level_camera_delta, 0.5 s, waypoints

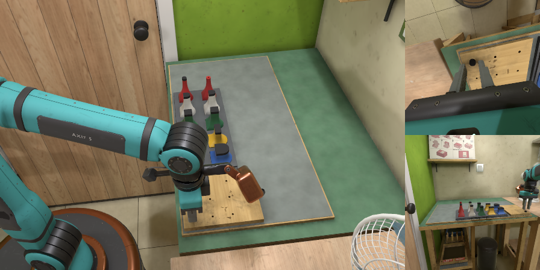R -55 763 502, 0 100 0, -11 0 99, 26. Base. Camera 823, -3 71 70, 100 4 0

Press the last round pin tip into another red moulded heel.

R499516500500500500500 B500500500
